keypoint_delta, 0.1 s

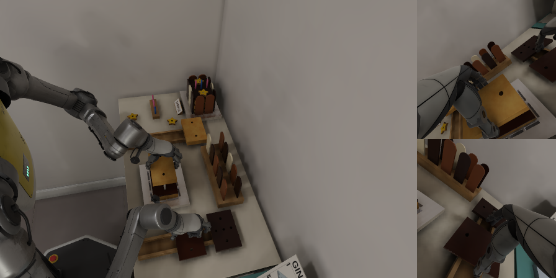R 10 1039 450, 0 100 0, 97 0 26, 104, tips 9 -11 133, 25 112 135, 7 112 136, -11 44 71. L -98 952 674, -1 100 2, -97 0 -25, 87, tips 9 9 131, 25 -94 135, 7 -95 135, -11 -95 131. Base. Camera 1105, 6 75 65, 100 -8 0

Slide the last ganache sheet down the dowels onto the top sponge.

R500500500t500500500m500500500r500500500 L500504501514500504485500496t495494500i498509499m499504500r500502500 B500500500
